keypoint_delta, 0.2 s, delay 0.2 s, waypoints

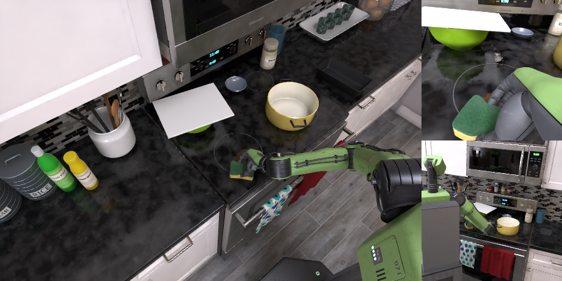R 121 963 552, -44 90 -4, -4 2 100, 46, tips 16 15 125, 21 76 126, 4 75 126, -13 70 122. Camera 992, 0 81 58, 100 1 0

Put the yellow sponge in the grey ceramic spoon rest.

R498450523498506549510494519t498506499i500497500m500497499r500498500
